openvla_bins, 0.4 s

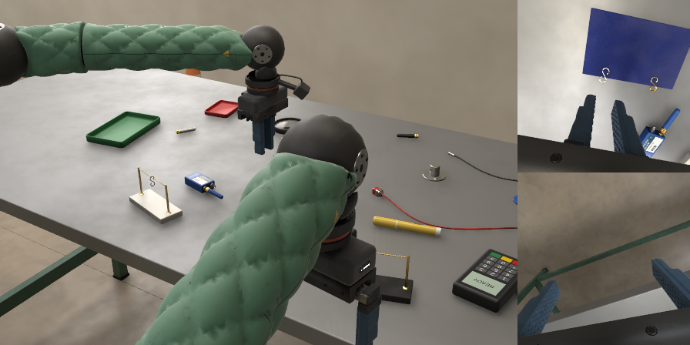R 68 172 738, 3 89 46, -73 -29 61, 110. L 11 -56 1371, 2 89 45, -60 38 -71, 21. Camera 1506, -3 -89 -46

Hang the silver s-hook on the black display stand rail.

128 128 128 128 128 128 255 133 140 134 127 122 126 48
